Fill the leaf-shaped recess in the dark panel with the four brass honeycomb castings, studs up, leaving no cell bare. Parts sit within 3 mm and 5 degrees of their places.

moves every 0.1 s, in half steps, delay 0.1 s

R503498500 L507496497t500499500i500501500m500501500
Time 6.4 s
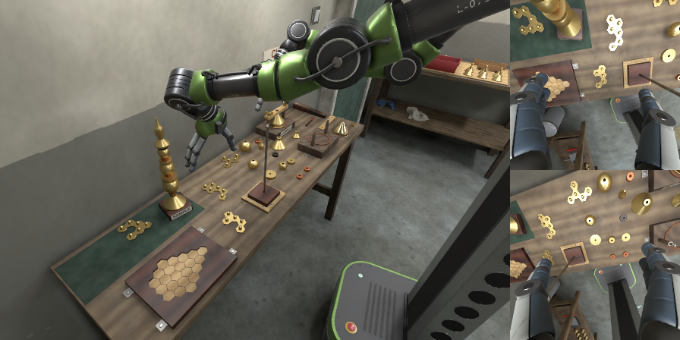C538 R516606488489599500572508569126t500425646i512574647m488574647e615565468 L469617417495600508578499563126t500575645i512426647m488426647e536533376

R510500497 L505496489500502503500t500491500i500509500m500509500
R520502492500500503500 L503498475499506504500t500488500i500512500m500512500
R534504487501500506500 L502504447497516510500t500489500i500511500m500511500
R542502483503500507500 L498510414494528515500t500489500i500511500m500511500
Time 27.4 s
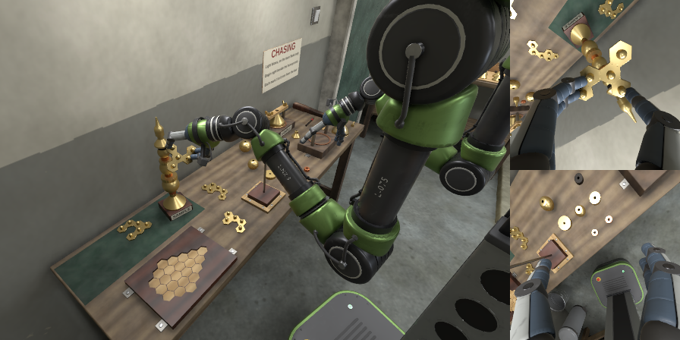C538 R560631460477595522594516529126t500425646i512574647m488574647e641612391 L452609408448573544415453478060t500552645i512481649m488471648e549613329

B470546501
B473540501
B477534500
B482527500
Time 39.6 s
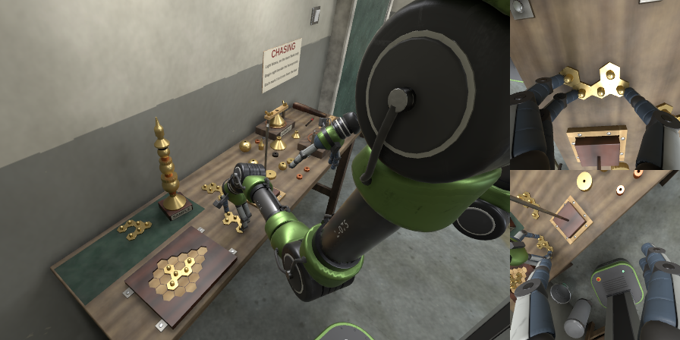C538 R548631427477595522594517529126t500425646i512574647m488574647e629612358 L485679413501600499433501574075t500551645i512449647m488469647e527609321

L496440495504496501500
L486416482518482506500
L473410466533466512500
L464422451544454517500
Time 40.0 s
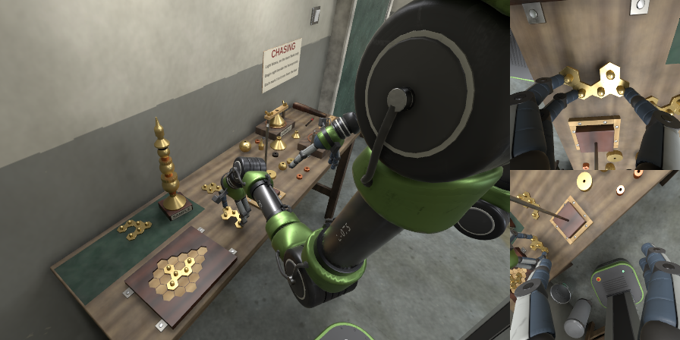C538 R547631427477595522594517529126t500425646i512574647m488574647e629612358 L483670412499600504429497571075t500551645i512449647m488469647e528610319

L459434448551448518500
L459450451551448518500
L460460453551450515500
L461468455548452512500
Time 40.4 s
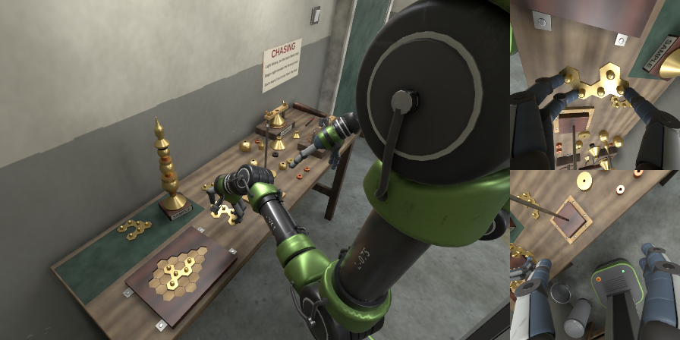C538 R548631427477595522594517529126t500425646i512574647m488574647e629612358 L477660404485595528414473544075t500551645i512449647m488469647e534612303

L463472456546454509500
L463476456544456507500
L461480455544456505500
L456486451543452502500
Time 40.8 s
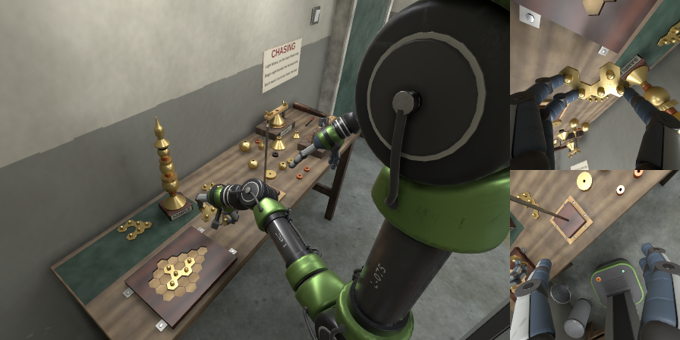C538 R547631427477595522594517529126t500425646i512574647m488574647e629612358 L470656398471584546408462513075t500551645i512449647m488469647e538612293

L451490445544446497500
L439494434541434485500
L428496425534424473500
L422500424519422460500
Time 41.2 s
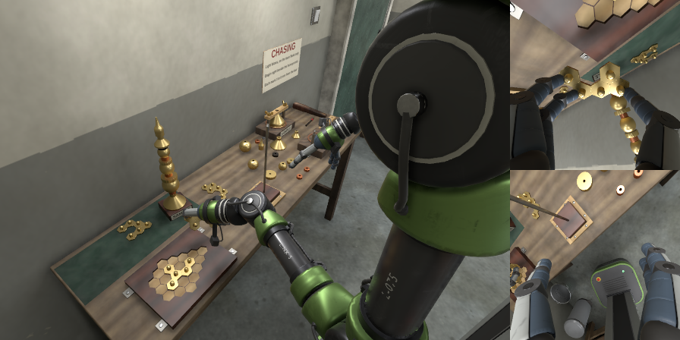C538 R547631427477595522594517529126t500425646i512574647m488574647e629612358 L461654389458574553409466475075t500551645i512449647m488469647e541612288

L424504428504424451500
L431508435491430444500
L438512443484434441500
L443516449479438440500
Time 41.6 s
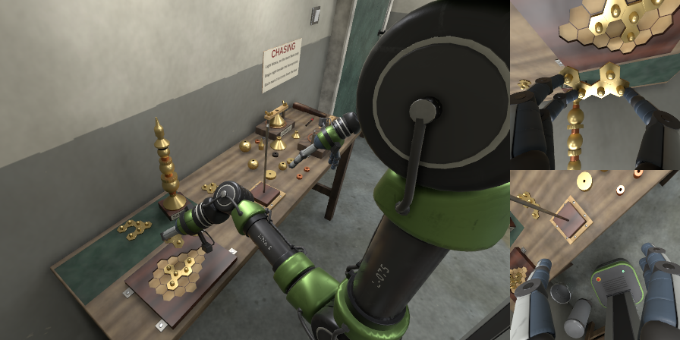C538 R547631427477595522594517529126t500425646i512574647m488574647e629612358 L449656377459583538422490438075t500551645i512449647m488469647e538613295

L446520451476440441500
L447524454474440441500
L449530455472442443500
L455536460474448451500
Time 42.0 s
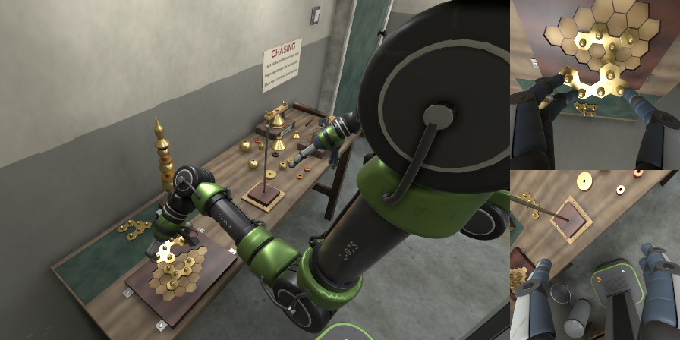C538 R547631427477595522594517529126t500425646i512574647m488574647e629612358 L440660368480597516447503416075t500551645i512449647m488469647e524611311

L463544466477458461500
L478554476484472474500
L489556485491484486500
L497542493
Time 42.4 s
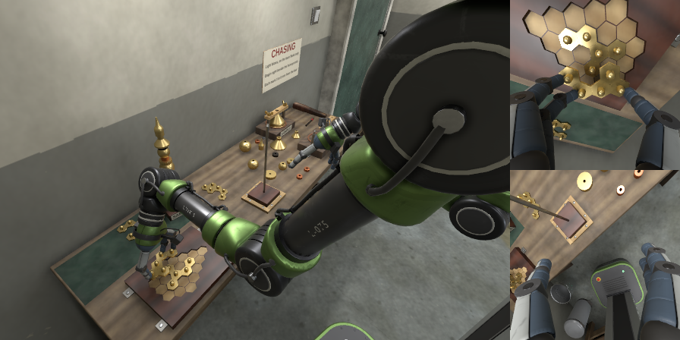C538 R547631427477595522594516529126t500425646i512574647m488574647e629612358 L434669363499600502468502405075t500551645i512449647m488469647e507604322

hold
hold
L503500500
hold
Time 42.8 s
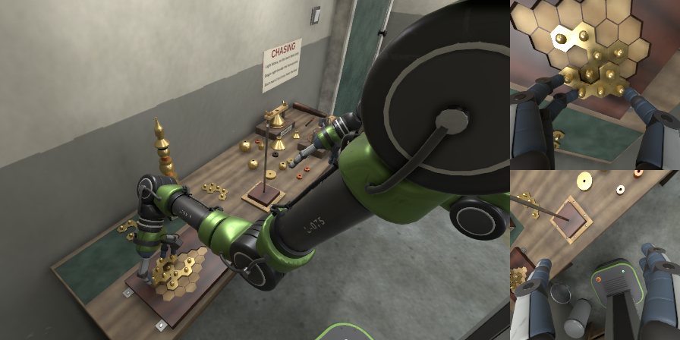C538 R547631427477595522594517529126t500425646i512574647m488574647e629612358 L434673362500600501469501405075t500551645i512449647m488469647e505603324

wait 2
L500498497502500494500
L497500498504502491500
L497502498
L498506499
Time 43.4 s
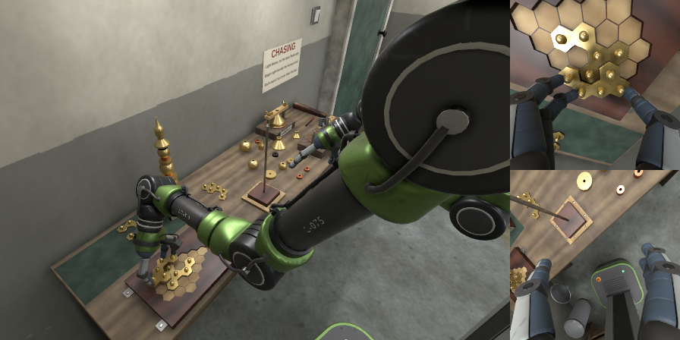C538 R547631427477595522594517529126t500425646i512574647m488574647e629612358 L434673362503600502469502405075t500551645i512449647m488469647e504603324

L500506500501500498500
L500506500
L500506500
L501508498
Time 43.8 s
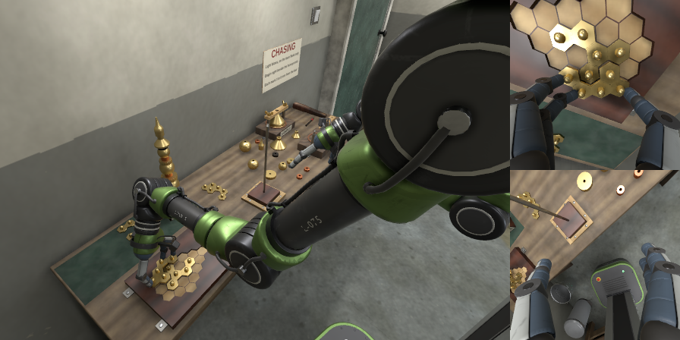C538 R547631427477595522594516529126t500425646i512574647m488574647e629612358 L434675362505600503469504405075t500551645i512449647m488469647e503602324

hold
hold
hold
Lt500497500i500504500m500504499
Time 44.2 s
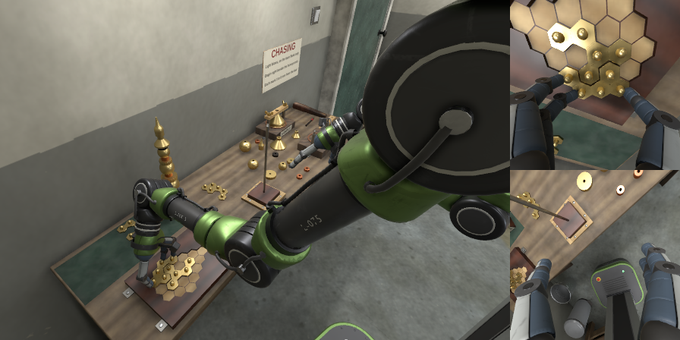C538 R547631427477595522594517529126t500425646i512574647m488574647e629612358 L434676362505600503469504405075t500551645i512449647m488469647e502602325

L500498500t500499500i500501500m500502500
L500496500t500501500i500499500m500499500
L500490500t500501500i500498500m500498500
L501470498t500503500i500497500m500497500
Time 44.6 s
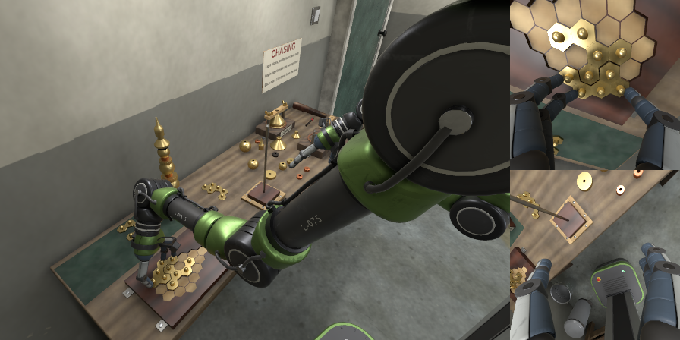C538 R547631427477595522594517529126t500425646i512574647m488574647e629612358 L434676362505600503469504405078t500552645i512447647m488467648e502602325

L505448496502500501500t500504500i500496500m500496500
L517436490507500510500t500508500i500492500m500484499
L531436481512500521500t500504500i500495500m500479499
L546452471518500530500t500500501i500499500
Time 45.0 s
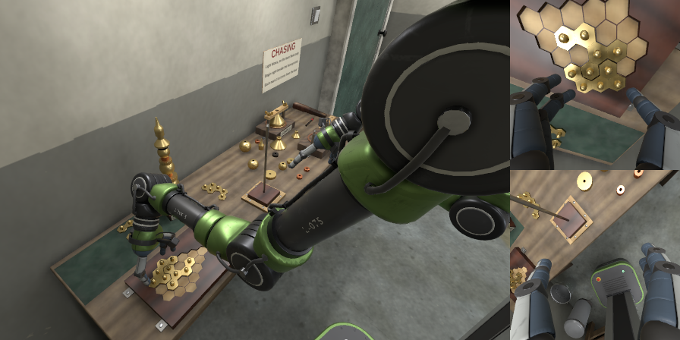C538 R547631427477595522594516529126t500425646i512574647m488574647e629612358 L434670362504600504469505405088t500557645i512443647m488461648e505603323

L555468466521498535500i500504499
L560484462523498539500i500504500
L565490458522498541500t500499500m500499500
L578492450522498541500
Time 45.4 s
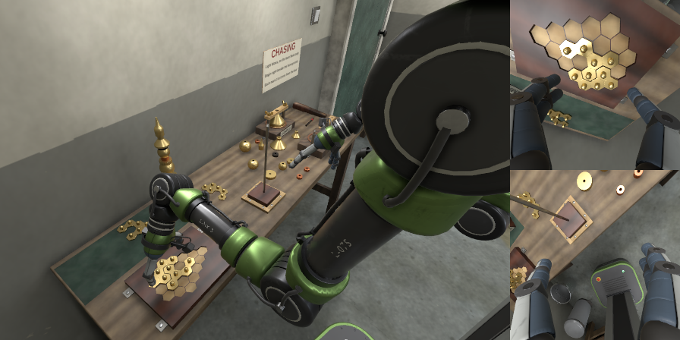C538 R547631427477595522594517529126t500425646i512574647m488574647e629612358 L441663358485598514468509406096t500557646i512444646m488444647e521610311

L590492444522498541500
L595492441522500541500
L594492439522500541500
L586494444522500538500
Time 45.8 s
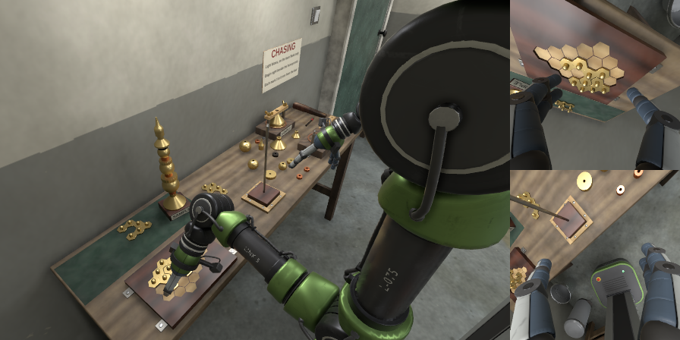C538 R547631427477595522594517529126t500425646i512574647m488574647e629612358 L454662350463590525467513407095t500557646i512444647m488444647e542612292

L575494451520498537500
L562494459519500531500
L551496468516500526500
L532496479510500517500
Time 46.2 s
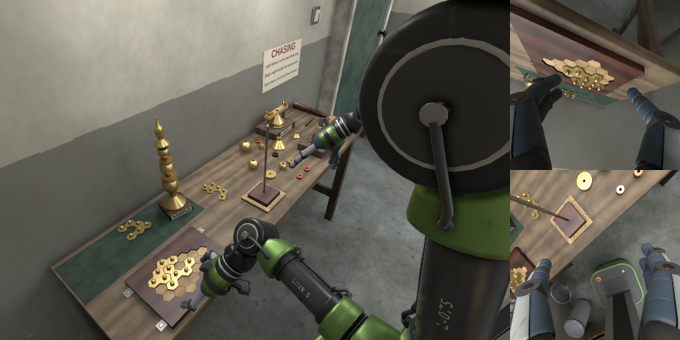C538 R548631427477595522594517529126t500425646i512574647m488574647e629612358 L466661342446577534464516408095t500557646i512444647m488444647e556607272

L518498489506500509500
hold
L501500498
hold
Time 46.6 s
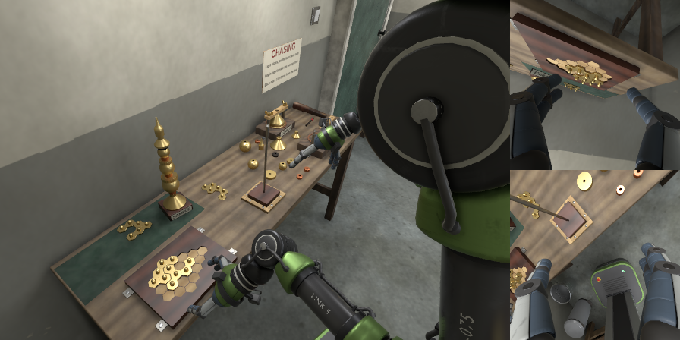C538 R548631427477595522594517529126t500425646i512574647m488574647e629612358 L470660340440571538463517409095t500557646i512444647m488444647e559604265

hold
B503498497
B512494487
B526486473
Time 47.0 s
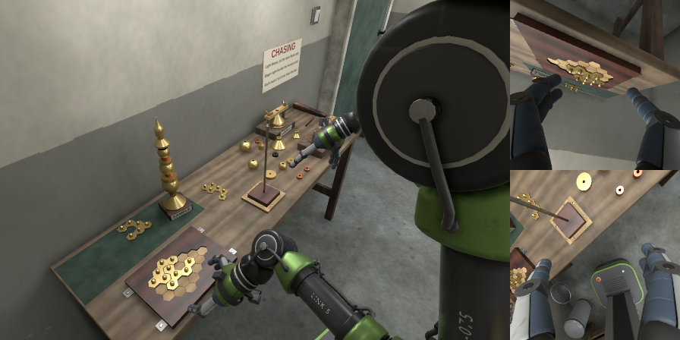C538 R548631428477595523594516528126t500425646i512574647m488574647e629612359 L470660341441571538462517409095t500557646i512444647m488444647e559604266

B538479460
B547473450
B552470444
B553470443
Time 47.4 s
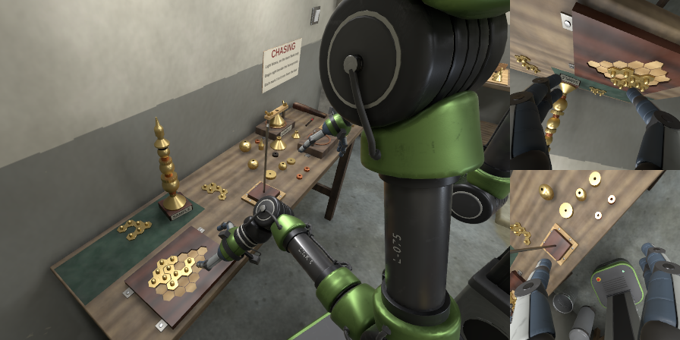C538 R560631452480595525597516517126t500425646i512574647m488574647e632612371 L472661375446571545451517415095t500557646i512444647m488444647e552604286

B550472447
B542476454
B532481464
B520489478
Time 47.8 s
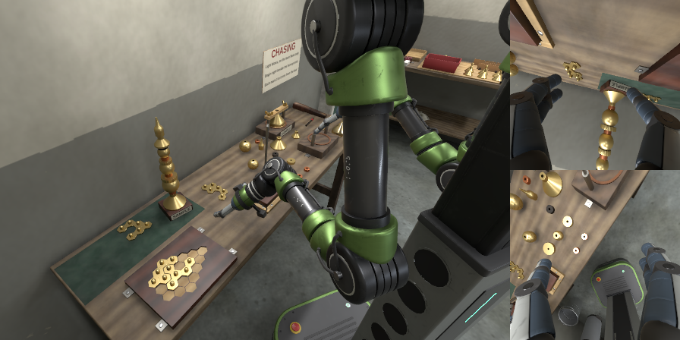C538 R579631479483595527599517502126t500425646i512574647m488574647e638612388 L481661416453571552439517422095t500557646i512444647m488444647e546604316

hold
hold
hold
hold
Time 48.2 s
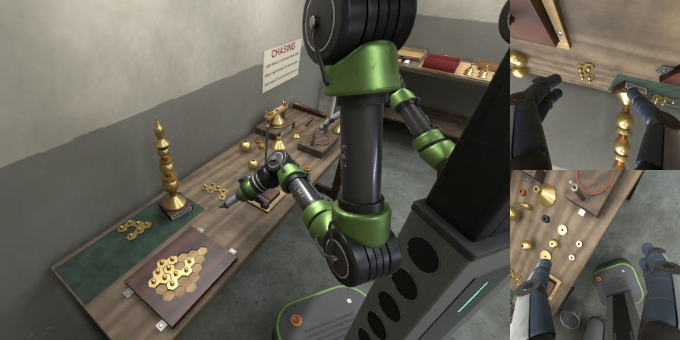C538 R583631481484595528599517500126t500425646i512574647m488574647e641612391 L483660421454571554437517424095t500557646i512444647m488444647e546604324

hold
hold
hold
hold
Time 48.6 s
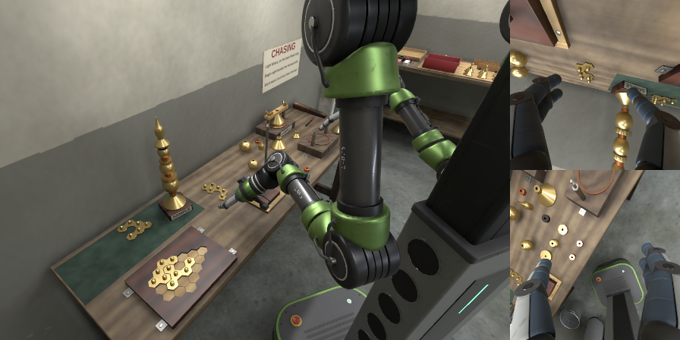C538 R583631482484595528599517500126t500425646i512574647m488574647e640612392 L483661421454571554437517424095t500557646i512444647m488444647e546604324

hold
L494470505495500496500t500499500i500501500m500501500
L485438517490500490500t500491500i500509500m500510500
L475404531482500484500t500489500i500511500m500512500
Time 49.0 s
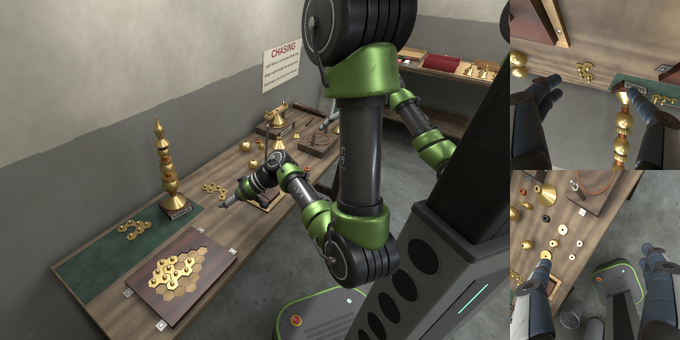C538 R583631482484595528599517500126t500425646i512574647m488574647e640612392 L482659422455572553437517424094t500556646i512445647m488445647e546604324

L469386539479502482500t500489500i500511500m500512500
L460378545475502480500t500489500i500512500m500512500
L449382550474502478500t500488500i500512500m500512500
L428402559474502478500t500488500i500512500m500512500
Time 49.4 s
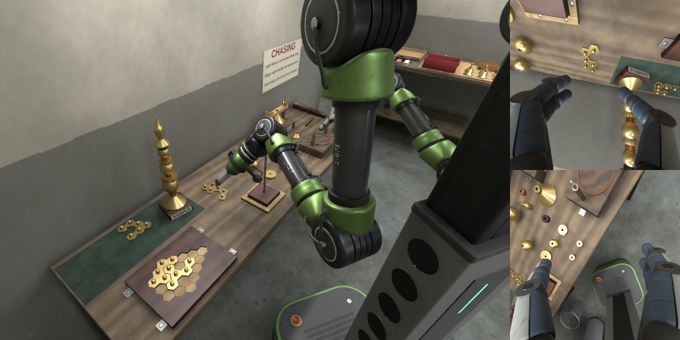C538 R583631482484595528599517500126t500425646i512574647m488574647e640612392 L477641428463582544438514422065t500541646i512460647m488460647e544609337

L412432567474502478500t500498500i500502500m500502500
L410482573474502478500t500491498i500507499m500507499
L420530576472502477500t500498500i500501500m500501500
L447574570470502476500t500492499i500507499m500506499
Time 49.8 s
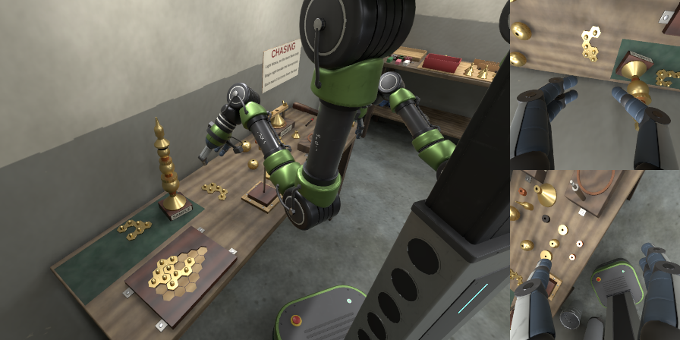C538 R583631482484595528599517500126t500425646i512574647m488574647e640612392 L464632439474591532439510421046t500531645i512468646m488469646e532612364

L471600563467500474500t500499500i500503500m500502500
L492616556466500473500t500495499i500504499m500504499
L502622551466500473500t500502500i500500501m500500501
L507622545469502475500t500502501
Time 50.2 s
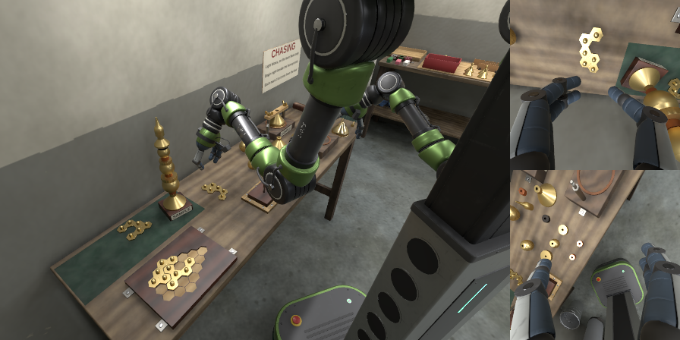C538 R583631482484595528599517500126t500425646i512574647m488574647e640612392 L459649449489598514440505420038t500527645i512472646m488472646e521610381

L507616535475502480500
L506602522485502487500
L504584508492500494500
L504554501
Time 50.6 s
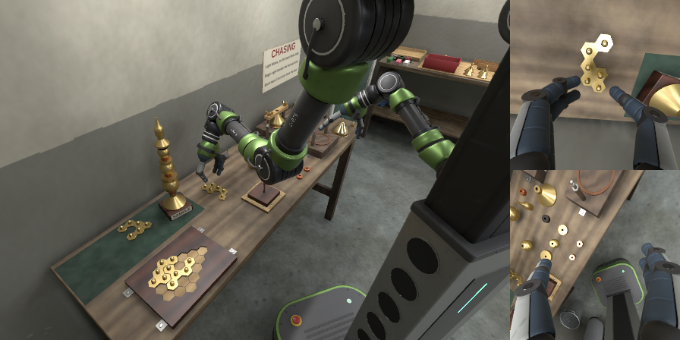C538 R583631482484595528599516500126t500425646i512574647m488574647e640612392 L460667454500600501439500420042t500530646i512471647m488471647e515605393

L504528498
hold
hold
hold
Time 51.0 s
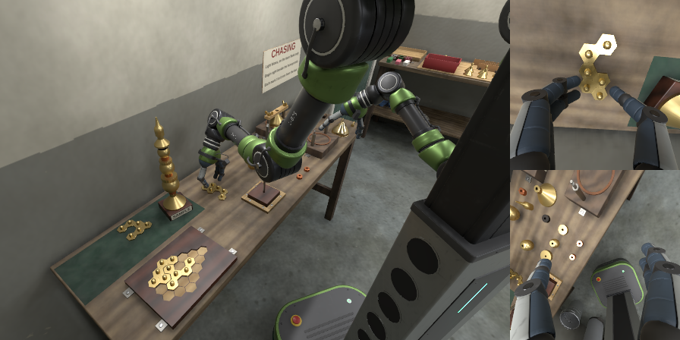C538 R583631482484595528599517500126t500425646i512574647m488574647e640612392 L460673454500600500440500420042t500530646i512471647m488471647e514604395

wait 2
L501504498501500498500
L500510500
L500522500
L500528500501500498500
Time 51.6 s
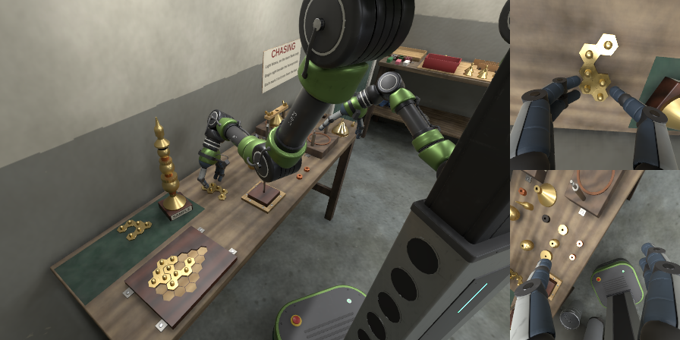C538 R583631482484595528599517500126t500425646i512574647m488574647e640612392 L460674454501600500440501420042t500530646i512471647m488471647e514604395

L501528498
L501522498
L501514498
hold
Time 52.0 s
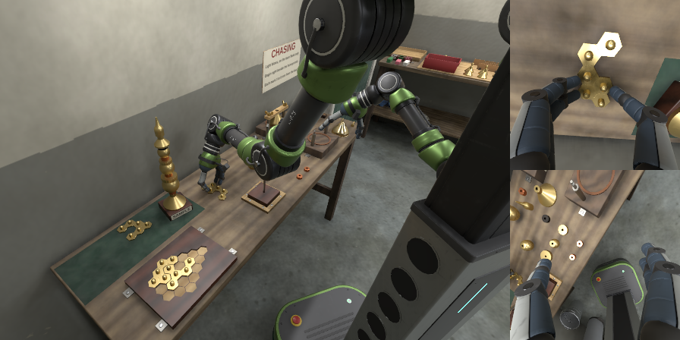C538 R583631482484595528599517500126t500425646i512574647m488574647e640612392 L460678455501600501440501420042t500530646i512471647m488471647e513604396

hold
hold
hold
Lt500491500i500509500m500509500
hold
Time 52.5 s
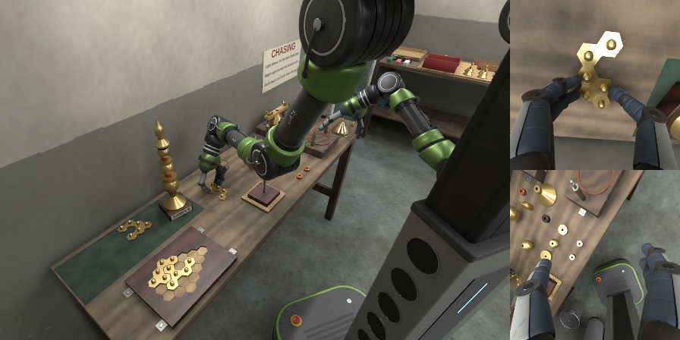C538 R583631482484595528599517500126t500425646i512574647m488574647e640612392 L460679455501600501440501420041t500530646i512471647m488471647e513603396

Lt500492499
Lt500489498i500508498m500510498
Lt500485498i500512497m500513497
Lt500485496i500513496m500513496
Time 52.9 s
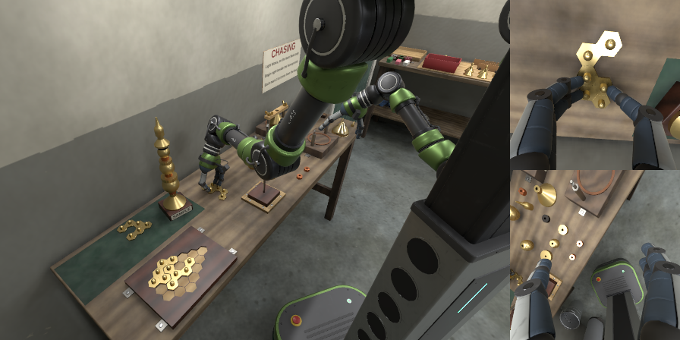C538 R583631482484595528599517500126t500425646i512574647m488574647e640612392 L460679455501600501440501420033t500525646i512476648m488476648e513603396

Lt500483495
Lt500481493
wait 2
L501468496502498501500
L500436493505494504500
L498408479516480512500
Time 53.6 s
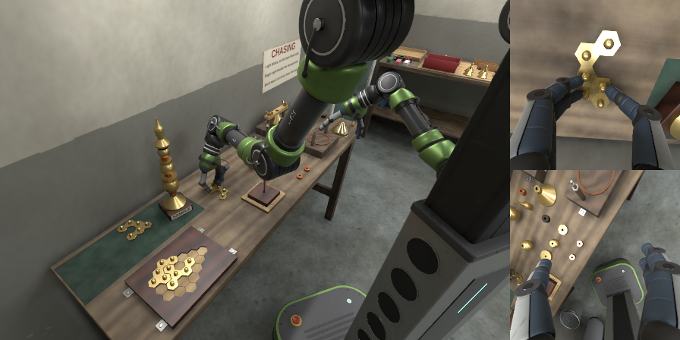C538 R583631482484595528599517500126t500425646i512574647m488574647e640612392 L460678454501600501440501420031t500523646i512475648m488475648e513604395

L498400462529464518500
L498406442540448524500
L498414432549440528500
L499426427554436527500
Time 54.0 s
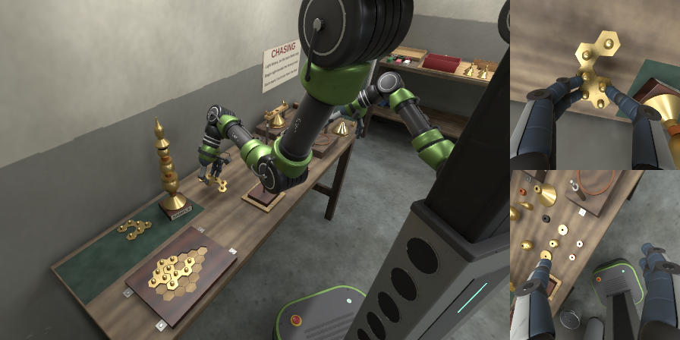C538 R583631482484595528599517500126t500425646i512574647m488574647e640612392 L459664450492599513453508412031t500523646i512475648m488475648e518608385

L497434426557434527500
L495442425559430521500
L492446420561428517500
L488452415563424509500
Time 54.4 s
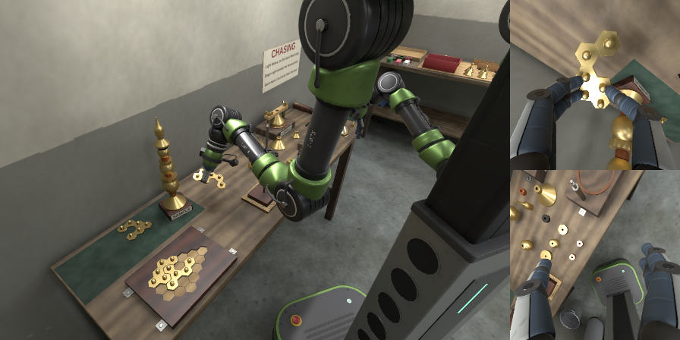C538 R583631482484595528599517500126t500425646i512574647m488574647e640612392 L458653439468588535484531406031t500523646i512475648m488475648e529612367

L485456408562422503500
L482462403561418495500
L478470398558414485500
L474478392554410477500
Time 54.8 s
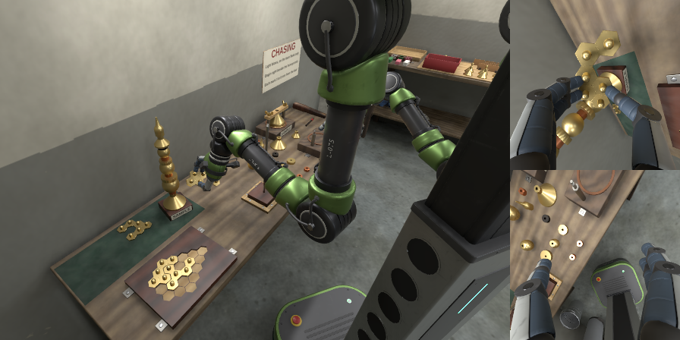C538 R583631482484595528599517500126t500425646i512574647m488574647e640612392 L455645425448573545520561424031t500523646i512475648m488475648e540612354

L474486390553410472500
L478490388551410470500
L484492387551410470500
L492494385553410472500
